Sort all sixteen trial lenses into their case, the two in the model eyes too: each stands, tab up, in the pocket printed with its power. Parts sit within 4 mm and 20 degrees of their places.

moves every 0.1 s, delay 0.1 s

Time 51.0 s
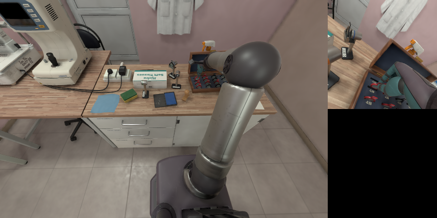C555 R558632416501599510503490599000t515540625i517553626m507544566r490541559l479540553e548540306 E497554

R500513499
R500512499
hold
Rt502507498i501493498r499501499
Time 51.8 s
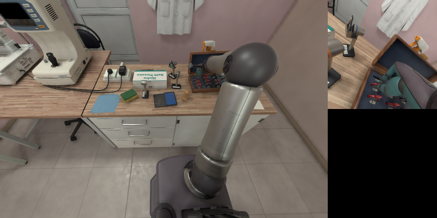C555 R558637416501599510503490599000t515540625i517553626m507544566r490542559l478540553e549542308 E497554

Rt499500500i500501500
Rt500498500i500502500
Rt500496500i500504500
Rt501495499i499509500m500500502r500500502l500500502
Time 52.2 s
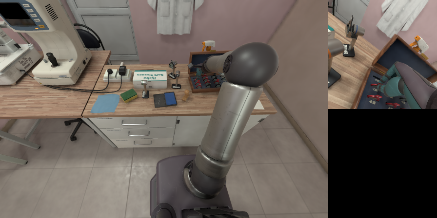C555 R558637416501599510503490599000t515538625i517553626m507544566r490542559l478540553e549542308 E497554

Rt501495499i499511499m500500505r500500503l500500503
Rt500498500i499505499m500500506r500500504l500500503
Ri500501499m500500505
R501497499t500501500i500498500r500500502l500500502
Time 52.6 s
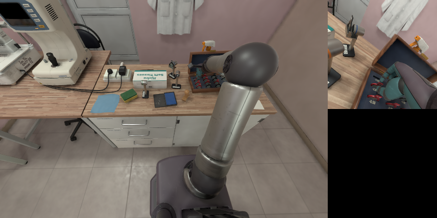C555 R558637416501599510503490599004t515534625i516561625m507544571r490541562l478540556e549542308 E497554

R501492499m499500502r500500502
R501485494
R502479485r500500502l501500501
R502480473499499501500r500499501
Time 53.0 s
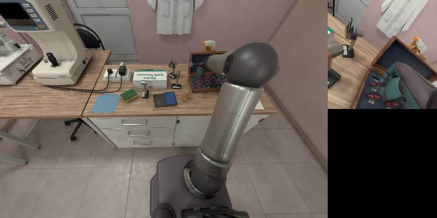C555 R558634415501599510503490599002t515535624i516559625m506544574r490541564l478540558e549541307 E497554

R504486464r500499501
R504495463499499502500r500499501l500499501
R503503467499499501500
R502508476
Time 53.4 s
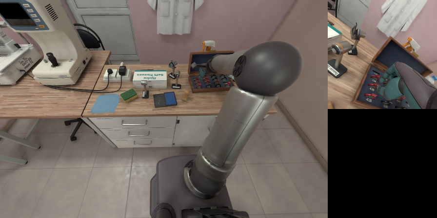C555 R560630405500600509502491600002t515535624i516559625m506544574r490540566l478540559e549537298 E497554

R501510486
R501508494l501500500
hold
hold
